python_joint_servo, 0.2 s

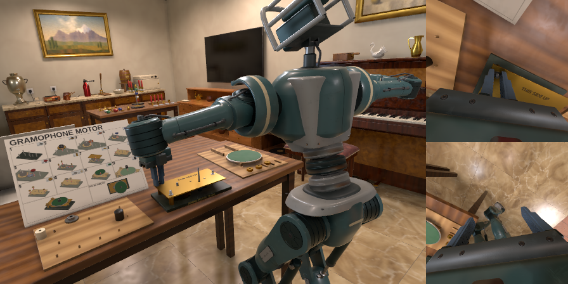R joints 112 99 -100 136 -83 101 -106, 267 -371 975, 0 0 -100, -58 -82 0, 101. L joints 112 102 -122 120 81 -83 40, 299 453 864, 0 0 -100, 34 -94 0, 14. Torso joints 362. Base. Camera -621 671 1272, 86 -42 -28, -45 -89 -6
right.servo_j([1.961, 1.723, -1.740, 2.378, -1.448, 1.765, -1.857])
right.gripper.move(0.101)
left.servo_j([1.949, 1.774, -2.121, 2.091, 1.416, -1.449, 0.696])
left.gripper.move(0.014)
torso.move(0.362)
base.move(0.000, 0.000, 0.000)

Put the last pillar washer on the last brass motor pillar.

left.servo_j([1.946, 1.774, -2.124, 2.089, 1.414, -1.442, 0.696])
left.gripper.move(0.012)
